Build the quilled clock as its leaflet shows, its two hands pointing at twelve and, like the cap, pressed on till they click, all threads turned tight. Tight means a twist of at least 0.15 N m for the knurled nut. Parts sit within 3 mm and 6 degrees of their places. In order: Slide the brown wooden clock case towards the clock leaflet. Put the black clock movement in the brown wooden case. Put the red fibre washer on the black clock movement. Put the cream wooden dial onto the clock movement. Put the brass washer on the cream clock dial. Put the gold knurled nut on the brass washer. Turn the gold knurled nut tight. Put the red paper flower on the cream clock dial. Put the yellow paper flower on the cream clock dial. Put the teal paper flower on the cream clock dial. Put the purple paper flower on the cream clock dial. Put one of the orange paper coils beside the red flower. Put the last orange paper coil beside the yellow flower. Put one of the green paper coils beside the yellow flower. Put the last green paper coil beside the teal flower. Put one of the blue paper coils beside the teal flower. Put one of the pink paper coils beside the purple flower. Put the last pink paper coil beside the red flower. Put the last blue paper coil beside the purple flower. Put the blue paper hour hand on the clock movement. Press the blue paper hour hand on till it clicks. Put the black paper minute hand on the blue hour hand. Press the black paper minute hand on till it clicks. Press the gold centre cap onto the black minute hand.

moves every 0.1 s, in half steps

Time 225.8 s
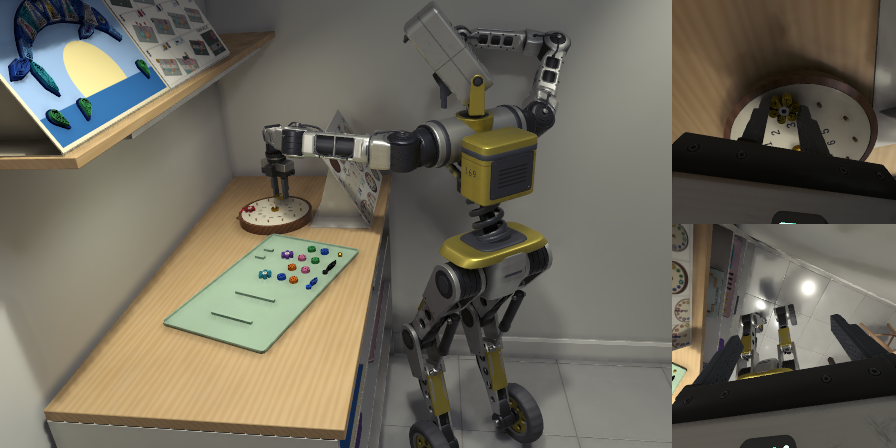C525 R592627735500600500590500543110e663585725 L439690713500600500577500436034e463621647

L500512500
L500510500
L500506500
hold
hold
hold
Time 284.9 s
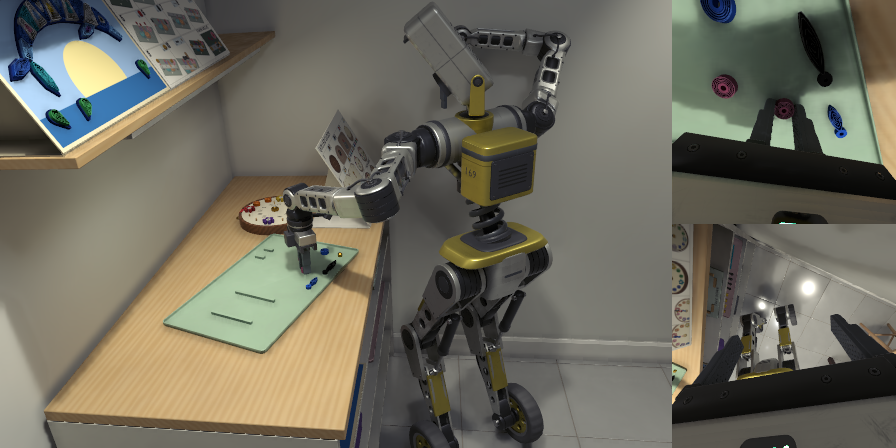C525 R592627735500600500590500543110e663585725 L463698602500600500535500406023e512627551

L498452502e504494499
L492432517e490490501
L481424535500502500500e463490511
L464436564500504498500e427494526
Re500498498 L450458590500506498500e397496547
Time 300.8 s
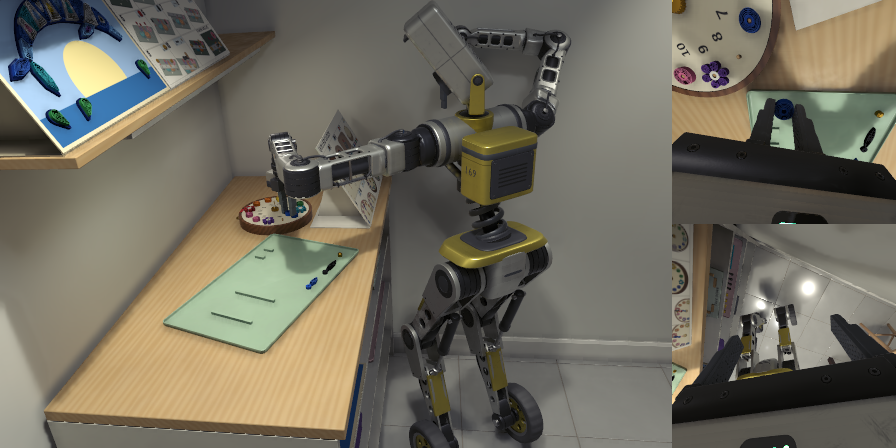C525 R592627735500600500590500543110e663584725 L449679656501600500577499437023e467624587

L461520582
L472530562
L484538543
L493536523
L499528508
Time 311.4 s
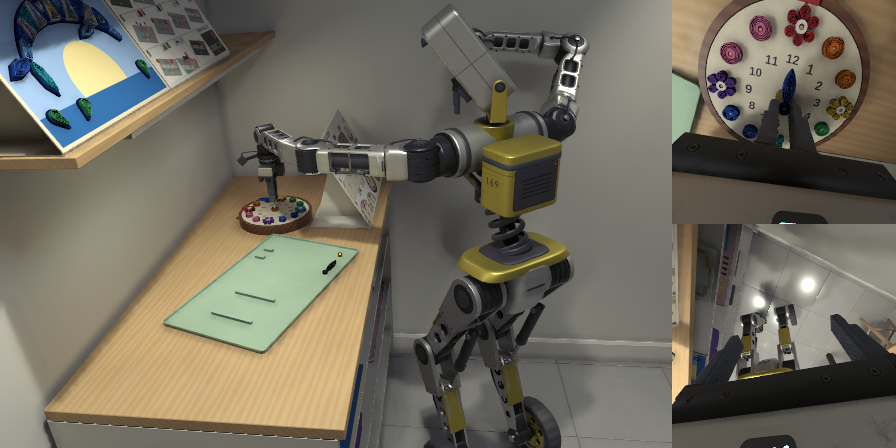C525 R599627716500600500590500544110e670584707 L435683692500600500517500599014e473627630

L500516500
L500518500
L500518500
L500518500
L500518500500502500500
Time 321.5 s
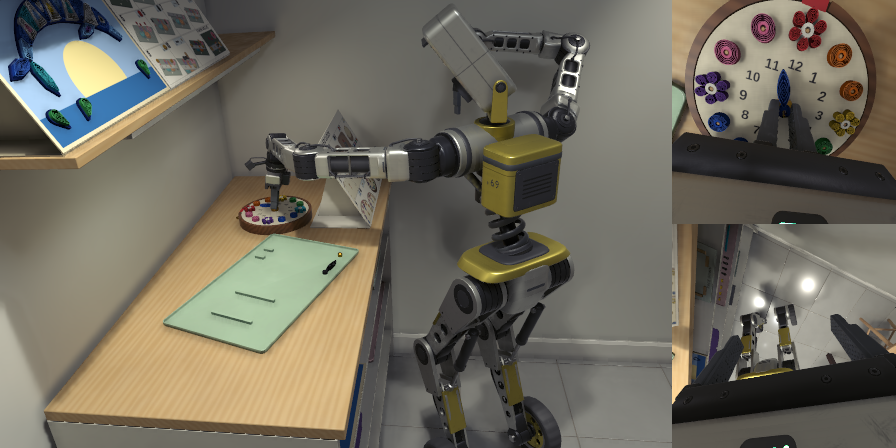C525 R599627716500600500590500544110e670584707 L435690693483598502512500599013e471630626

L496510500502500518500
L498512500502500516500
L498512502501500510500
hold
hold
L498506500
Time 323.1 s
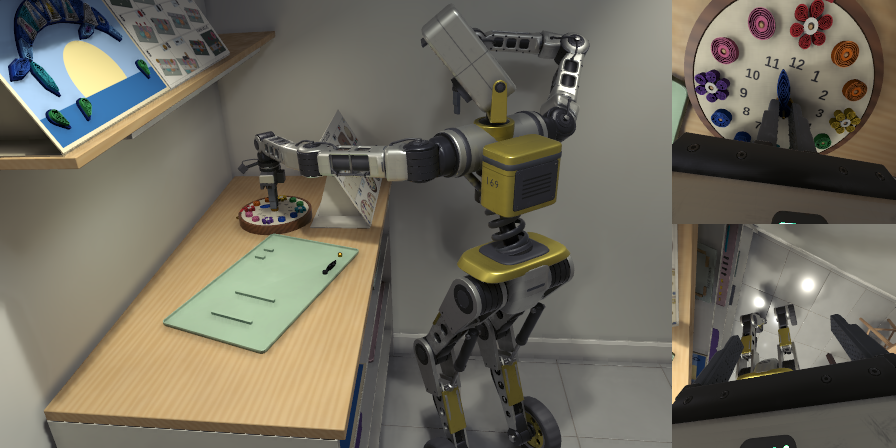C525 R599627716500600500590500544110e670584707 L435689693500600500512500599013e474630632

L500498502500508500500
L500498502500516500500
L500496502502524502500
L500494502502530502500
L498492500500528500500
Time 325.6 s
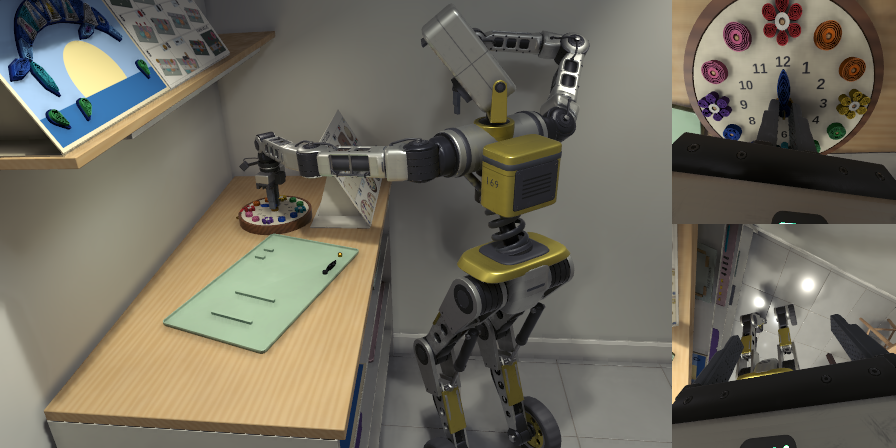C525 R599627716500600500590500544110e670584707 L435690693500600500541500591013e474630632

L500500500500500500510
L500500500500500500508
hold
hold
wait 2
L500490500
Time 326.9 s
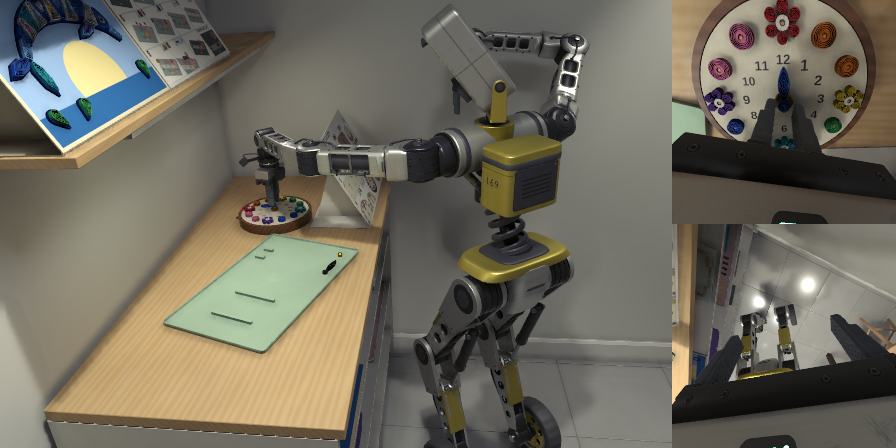C525 R599627716500600500590500544110e670584707 L435686692500600500541500591021e473629631

L500500500500500500487
hold
hold
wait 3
L500504500
L500508500
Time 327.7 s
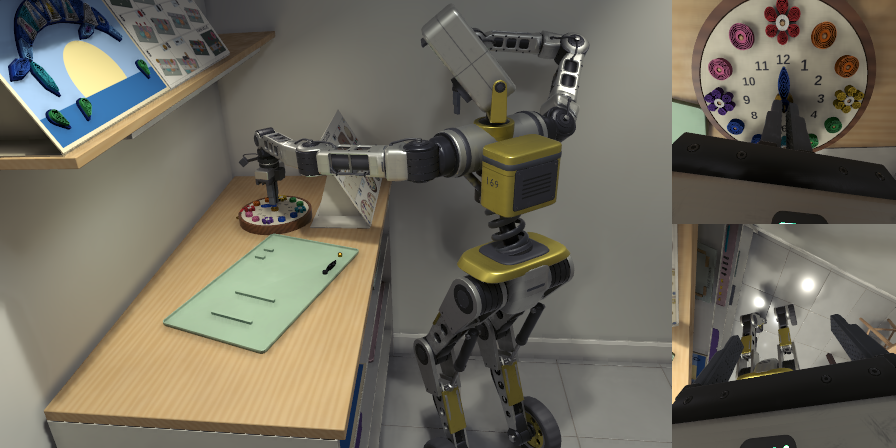C525 R599627716500600500590500544110e670584707 L435686692500600500541500591007e473629631

L500512500
L500512500
L500518500
L500522500
L500524500
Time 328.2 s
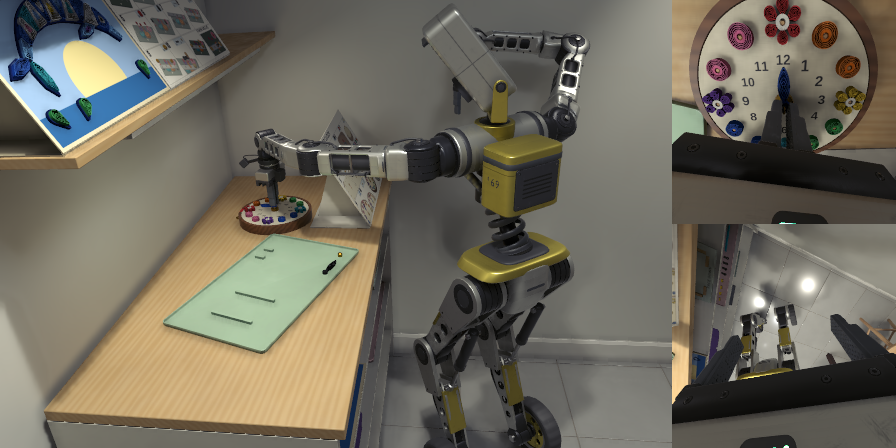C525 R599627716500600500590500544110e670584707 L435687692500600501541499591007e474629631

hold
hold
L498514500
L498508500
L498502500
L498496500
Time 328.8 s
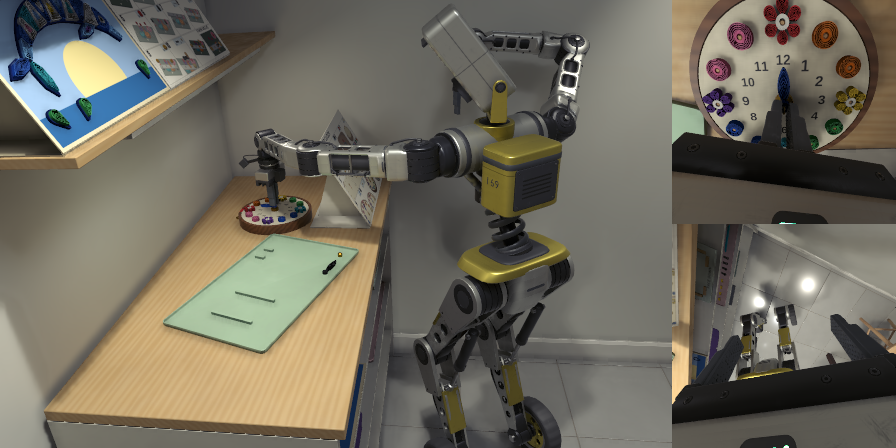C525 R599627716500600500590500544110e670584707 L435687692500600500541500591007e474629632

L500494500
hold
L500498500
hold
hold
hold
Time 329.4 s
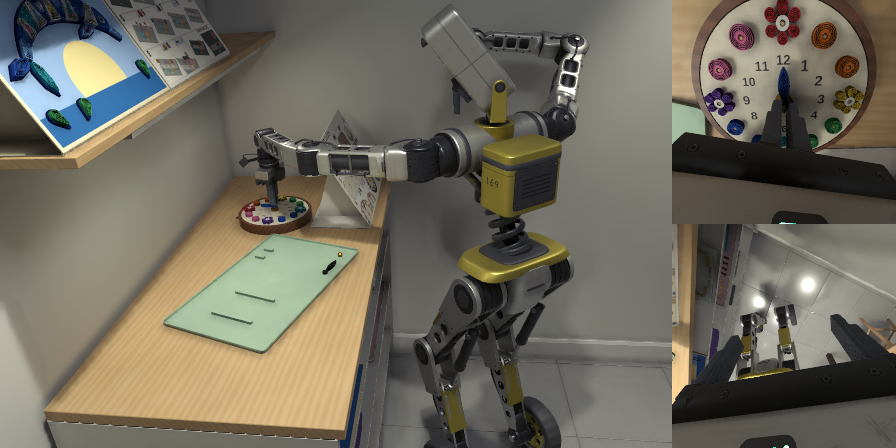C525 R599627716500600500590500544110e670584707 L435686692500600500541500591007e474629631

L502478496500502500500
L505458489500506500514
L516462462500520500500
L528478432500532500500e470486403
L538488409500542500500
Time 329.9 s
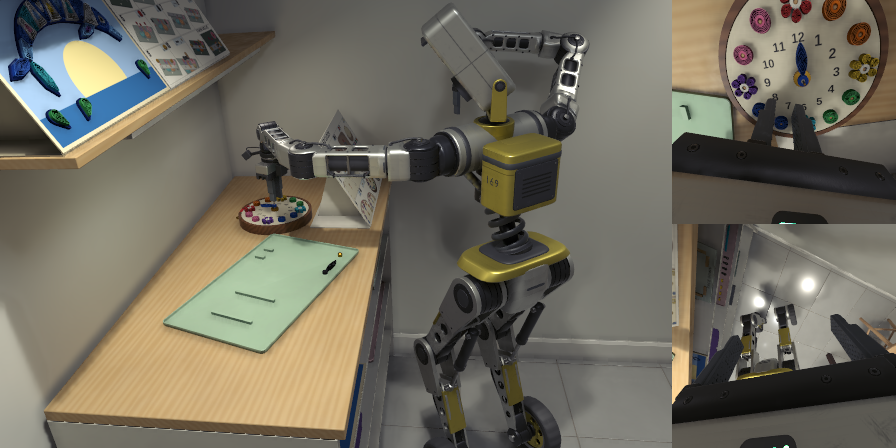C525 R599627716500600500590500545110e670584708 L439679682499600501557500582021e469625619

L546496396500548498500
L549502389498550498500
L549500389498552498500
L549500389500552498500
L547502388500552498500
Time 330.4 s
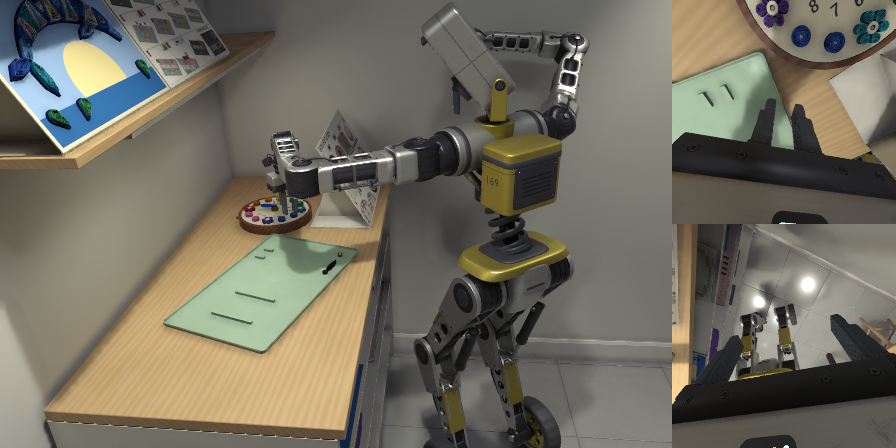C525 R599627716500600500590500544110e670584708 L453678652499600501589501546021e470625585

L547502388500552498500
L549500389500552498500e546500392
L549500389498552498500e556504397
L549502389498552498500e567504399
L547504390500552498500e581500402
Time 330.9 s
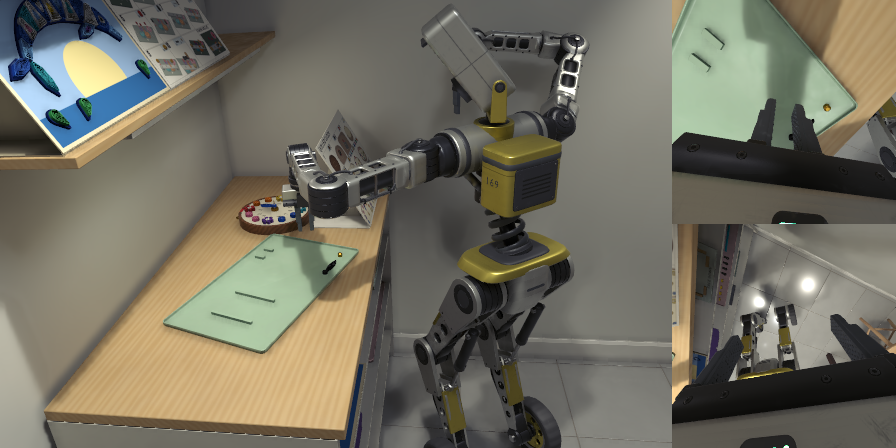C525 R599627716500600500590500544110e670584707 L466678622499600500600501499021e484624555

L546508392500550498500e592500409
L543518402498546498500e592498423
L537528417498542498500e584498440
L527540440500536498500
L518546462500528498500
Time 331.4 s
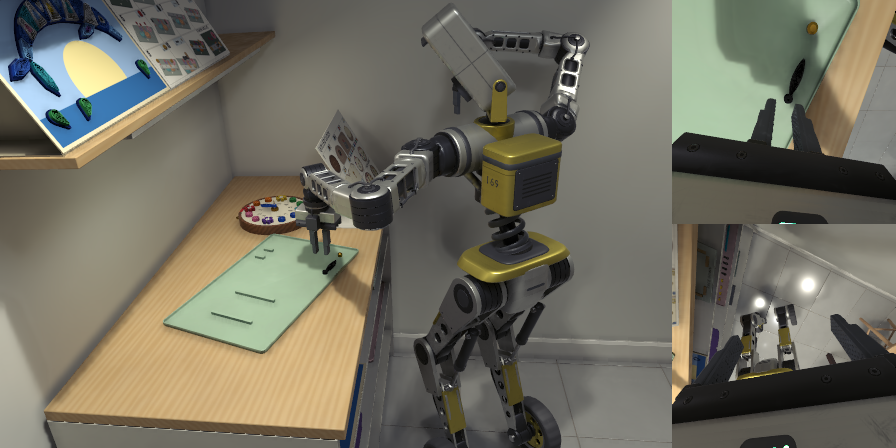C525 R599627716500600500590500544110e670584707 L476686600500600501592500461021e508624536

L510542479498522500500
L503532490500516500500
L500520498500508500500
L500508500
hold
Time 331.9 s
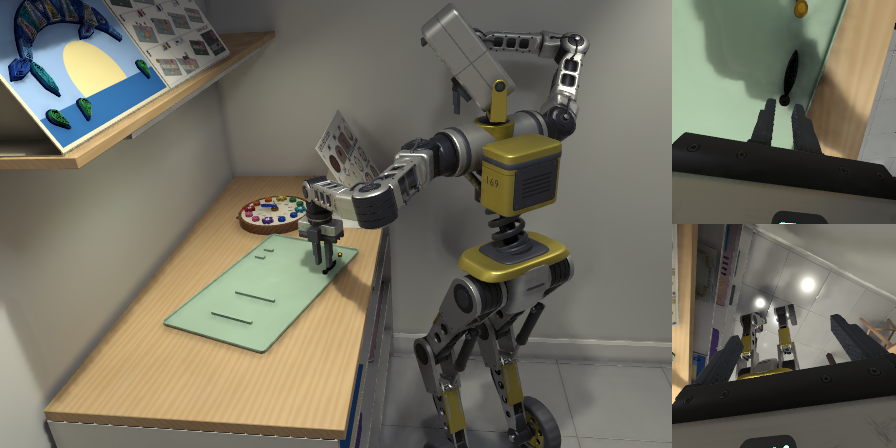C525 R599627716500600500590500544110e670584707 L477692598500600500588500452021e510623535

hold
L502514498500496500500
L502530498500492500500e498510500
L500530500
L500522500
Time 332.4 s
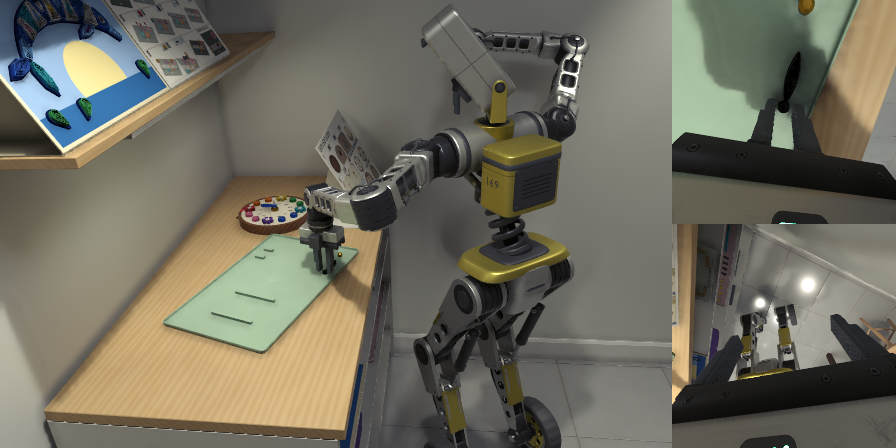C525 R599627716500600500590500544110e670584707 L477697598500600500589500455021e509624535

L500512500
hold
hold
L500500500500500500478
hold
hold
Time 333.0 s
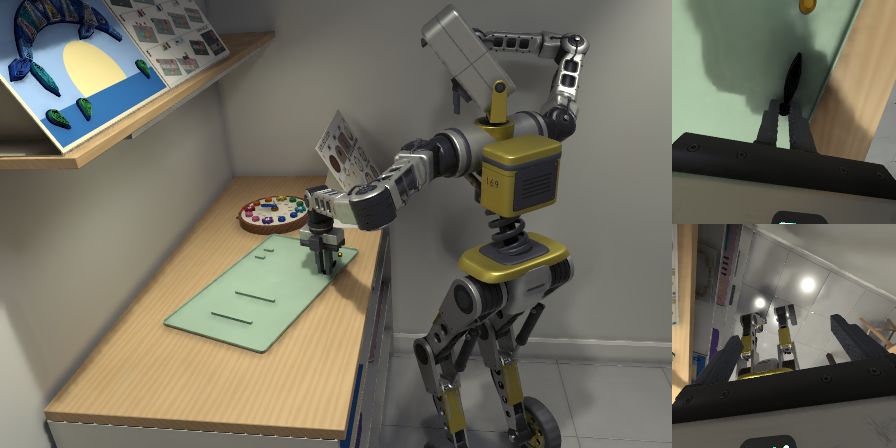C525 R599627716500600500590500544110e670584707 L477698598500600500589500455014e508624536

hold
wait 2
L500476500500498500500
L498450502500492500500
L492430517500476500500
L483424540500460500500e466506520
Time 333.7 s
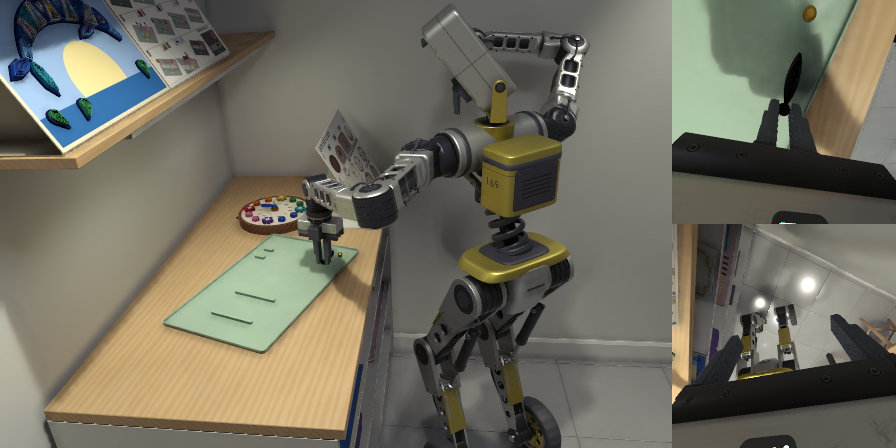C525 R599627716500600500590500544110e670584707 L476689599500600500593500463014e509623535

L470438570500450500500e425512545
L459458595500444500500e397506569
L452480608500440500500e395500587
L451494613500440500500e407500596
L451498613500442500500
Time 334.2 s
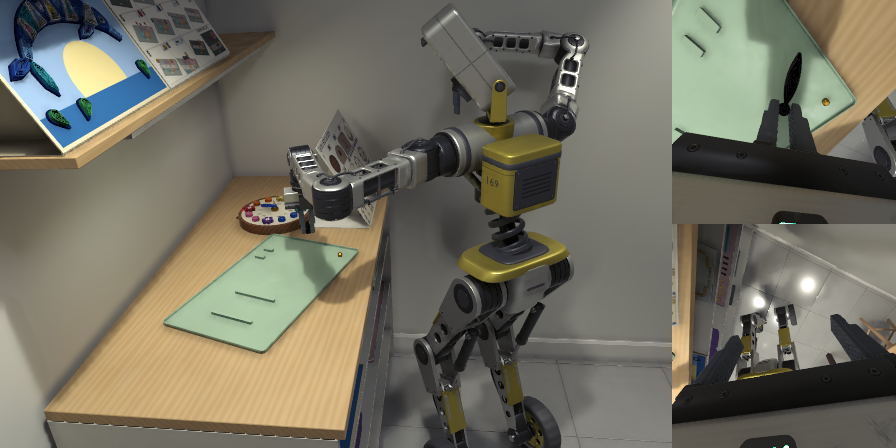C525 R599627716500600500590500544110e670584707 L465679624501600500599500515014e484625555

L451500613500442502500
L451502613500442502500
L451502613502442502500
L451500613502442502500
L451500611500442502500
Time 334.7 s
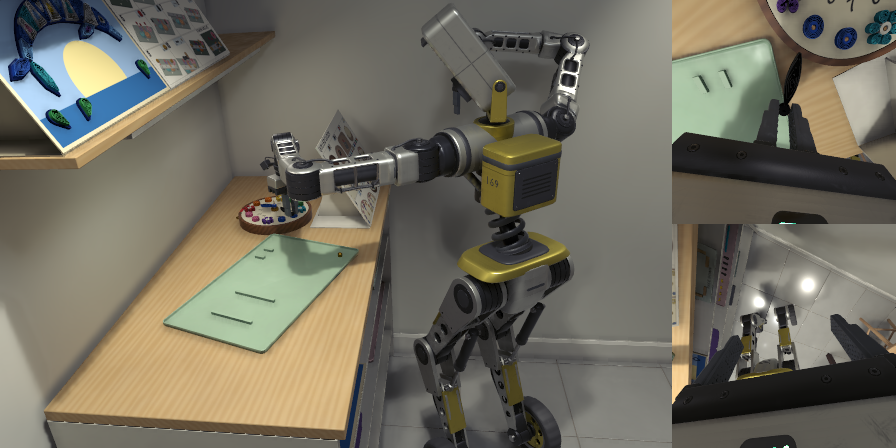C525 R599627716500600500590500544110e670584707 L451678655501600500576499565014e469625585

L451502611500442502500e484498619
L450502609500442502500e496496617
L453500600500448504500e508498616
L460504587500454504500e513500607
L466506572500462502500
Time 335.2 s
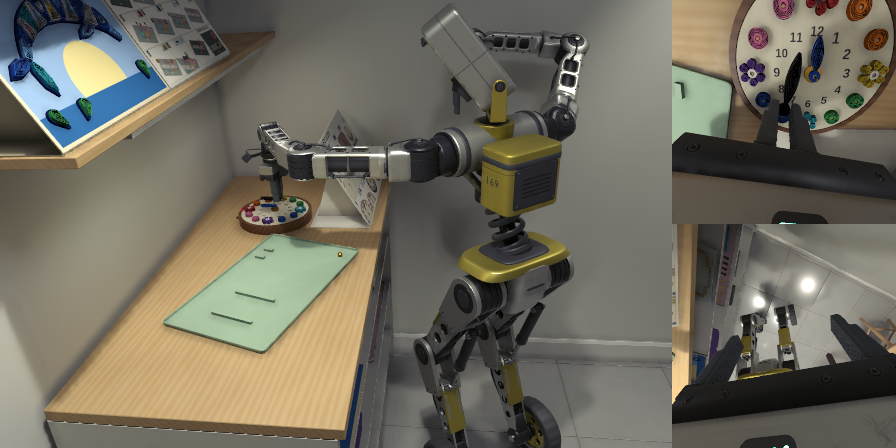C525 R599627716500600500590500544110e670584707 L439679683501600500534500594014e469625618

L471508558500468502500
L480514537500478502500
L488520518500490502500
hold
L496506498
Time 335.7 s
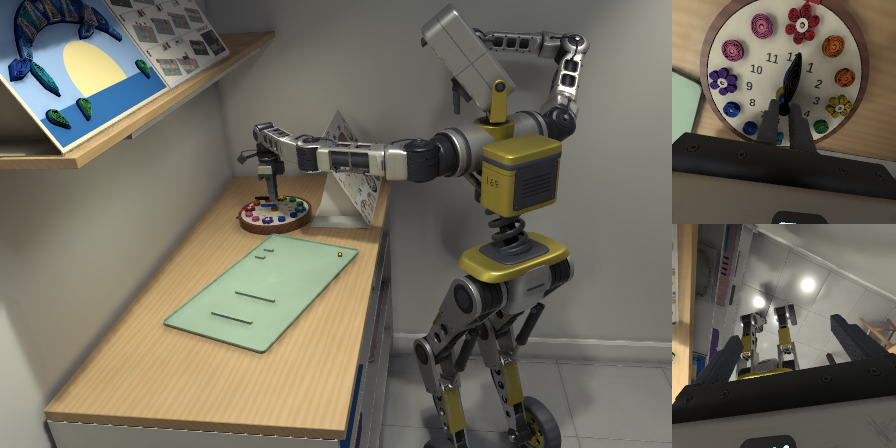C525 R599627716500600500590500544110e670584707 L435682692501600500518500598014e474626632

L498502498500500502500
hold
hold
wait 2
L498498500
hold
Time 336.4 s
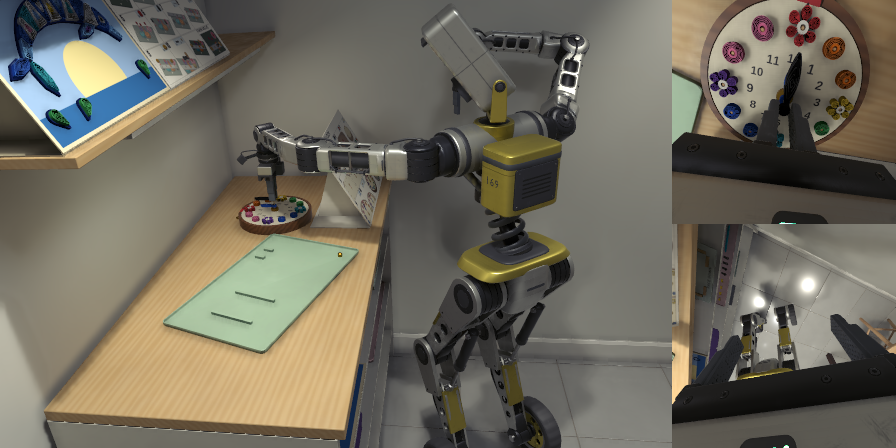C525 R599627716500600500590500544110e670584707 L435682692500600500518500598014e473626631

hold
hold
L500502500500502500500
L500504500500506500500
L500508498500506500500
L500510500
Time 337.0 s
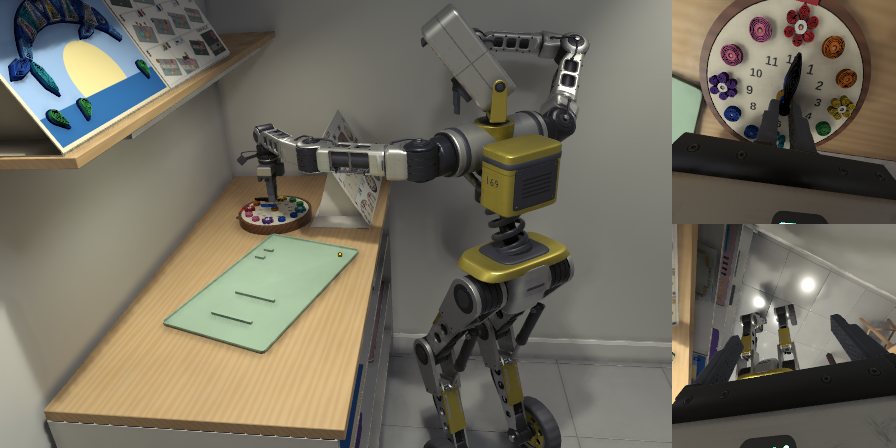C525 R599627716500600500590500544110e670584707 L435683692500600500521500598014e473627631

L500512500
L500514500
L500502500
hold
hold
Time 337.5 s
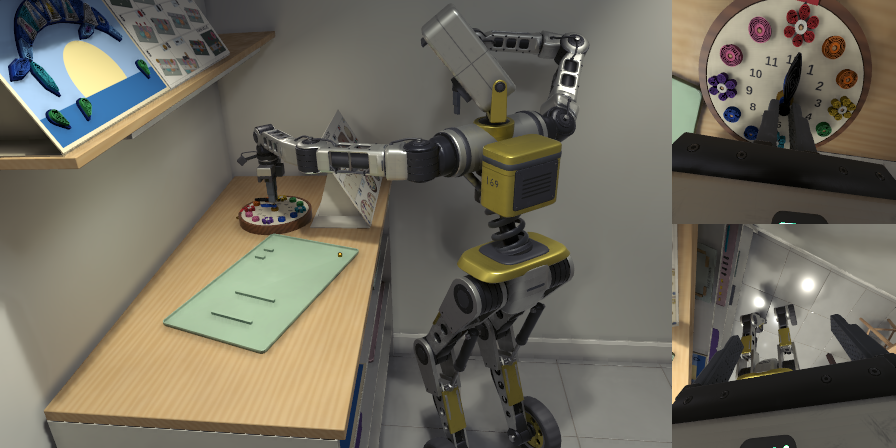C525 R599627716500600500590500544110e670584707 L435683692500600500521500598014e473627631

hold
hold
hold
L500498500
L500496500
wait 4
L500498502
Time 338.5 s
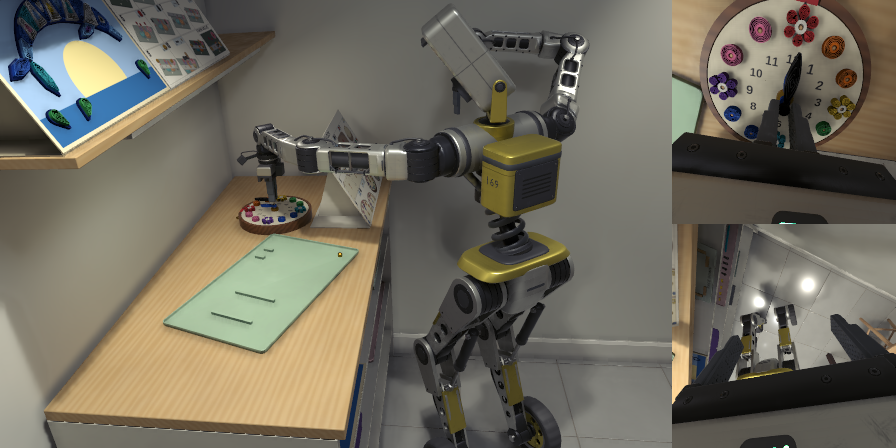C525 R599627716500600500590500544110e670584707 L435683692500600500521500598014e473627631

L500502502500498500500
L500508500
L500512500
L500510500
L500510500
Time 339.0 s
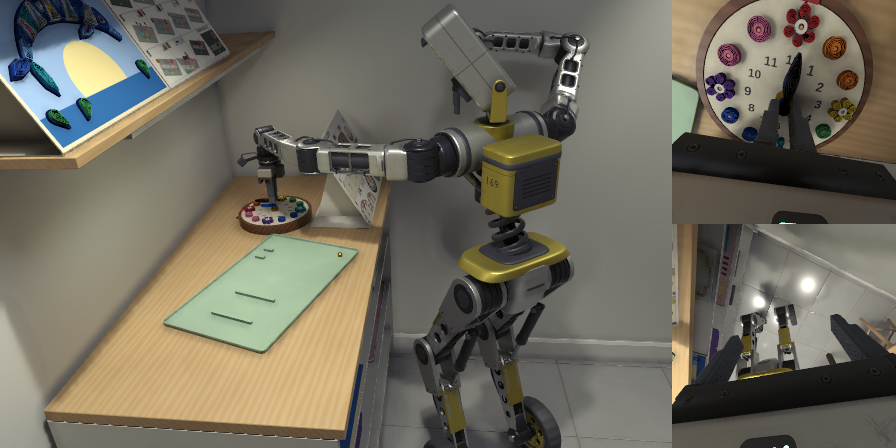C525 R599627716500600500590500544110e670584707 L435685692500600500520500598014e474627632

L500512500
L502510500
hold
L500502500
hold
hold
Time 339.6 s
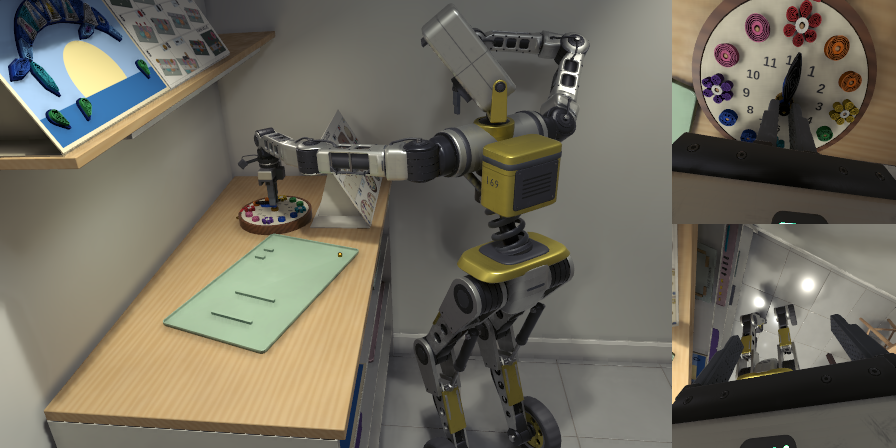C525 R599627716500600500590500544110e670584707 L435686692500600500520500598014e474628632

hold
L500500500
hold
L500500500500500500510
L500500500500500500508
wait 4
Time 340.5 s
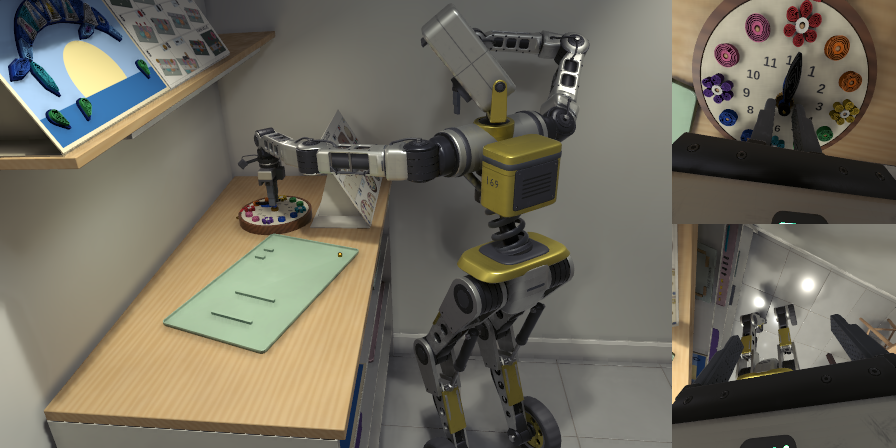C525 R599627716500600500590500544110e670584707 L435686692500600500520500598022e474628632

L500494500
L500488500
L500488500
L500492500
hold
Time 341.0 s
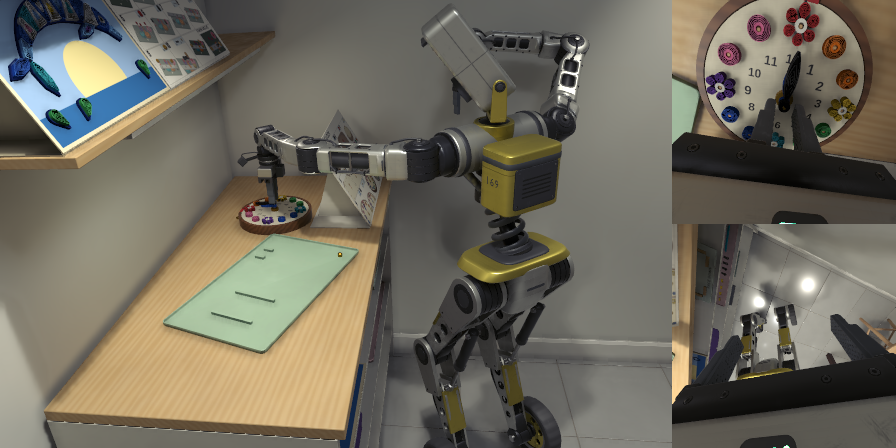C525 R599627716500600500590500544110e670584707 L435684692500600500520500598022e474627632

L500498500
L500498500500500500487
L500500500
hold
hold
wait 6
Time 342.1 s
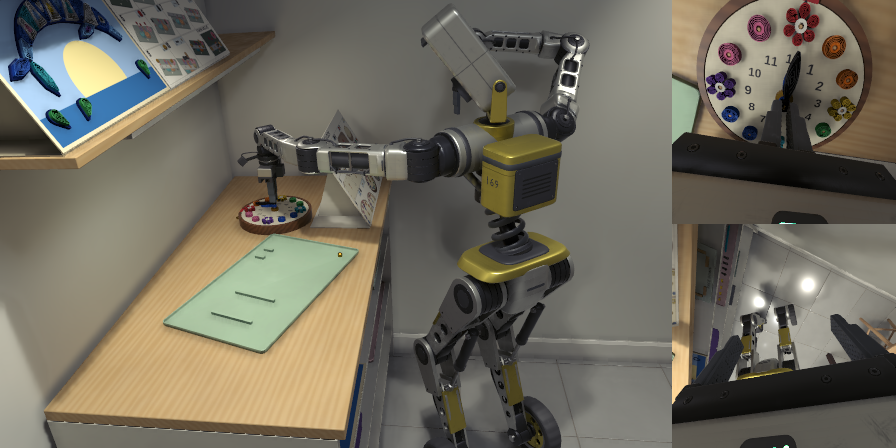C525 R599627716500600500590500544110e670584707 L435684692500600500520500598008e474627632

L500504498
L500508498
L500512500
L500514500
L502518500
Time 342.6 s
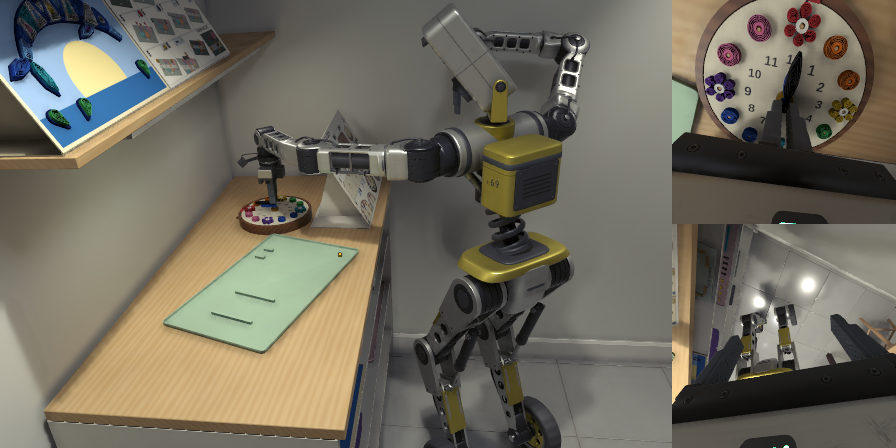C525 R599627716500600500590500544110e670584707 L435685692499600500520500598008e474628631

L502522500500500498500
L500524500
hold
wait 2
L500514500
L500508500
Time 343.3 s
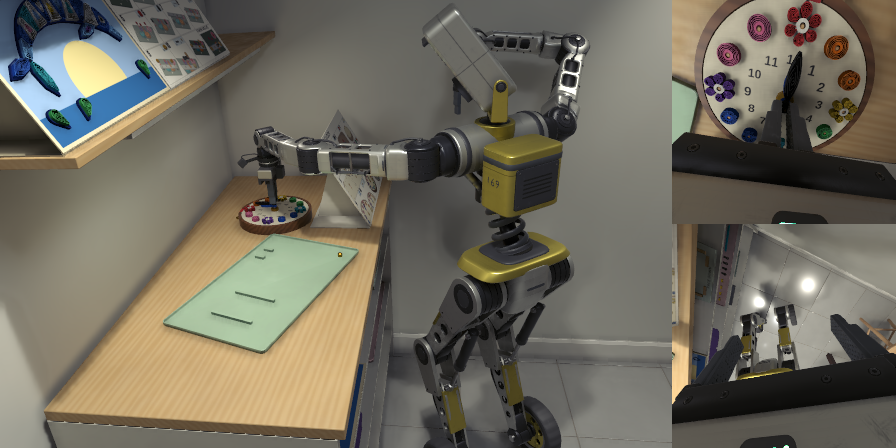C525 R599627716500600500590500544110e670584707 L435685692500600500520500598008e474628631

L500502500
L500496500
L500494502
hold
L502498500
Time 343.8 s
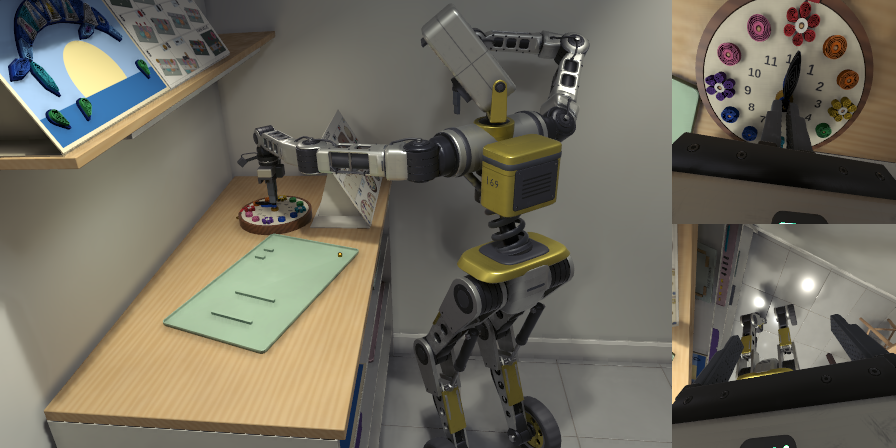C525 R599627716500600500590500544110e670584707 L435684692500600500520500598008e474627632

hold
hold
hold
L503482494
L510466485500500500512
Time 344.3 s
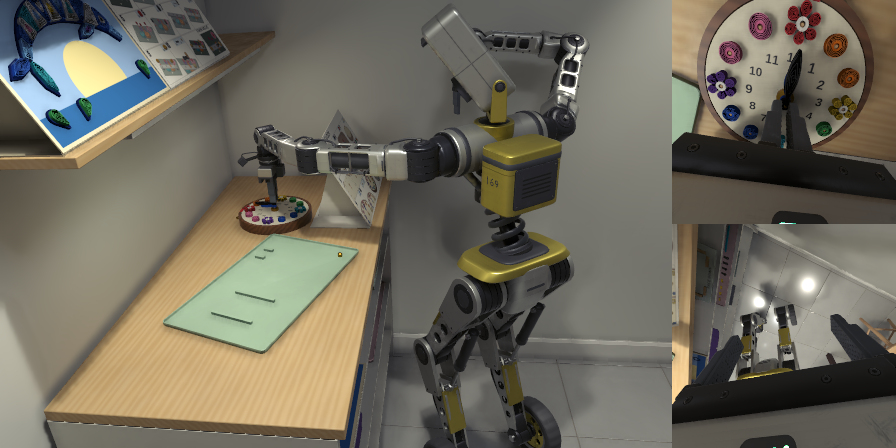C525 R599627716500600500590500544110e670584707 L435683692500600500520500598008e473627630

L528470460
L545486436
L557494419
L566498408
L569500403
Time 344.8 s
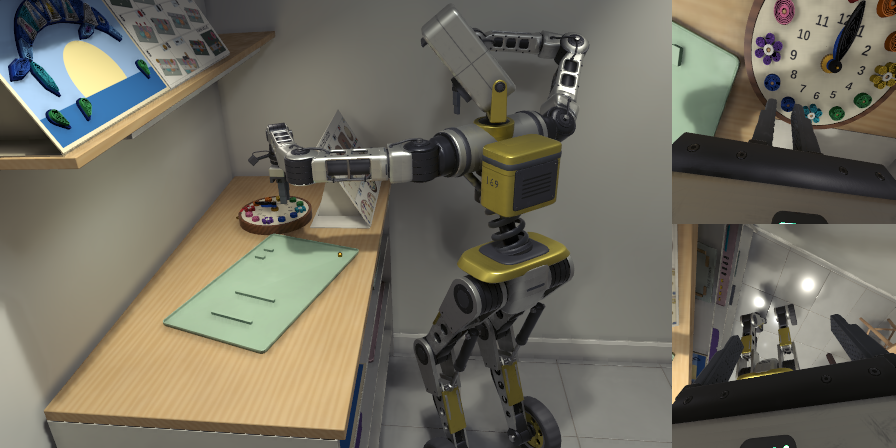C525 R599627716500600500590500544110e670584707 L448678674499600500520500598020e468625604

L569500403
L569500403
L569500403
L569500403
L569502405
